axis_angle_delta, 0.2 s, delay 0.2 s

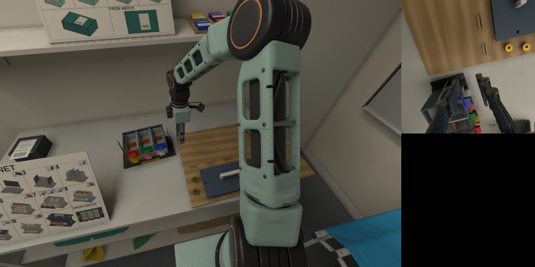R 520 100 166, 0 8 -100, -100 -9 -1, 38. Base. Head -12 47. Camera -2 118 740, 66 -14 -73, -21 -98 0

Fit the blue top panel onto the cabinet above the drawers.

position: -7.6 -9.5 -1.0; rotation: 0.93 0.18 -0.31 4.5
base: 0.0 0.0 0.0
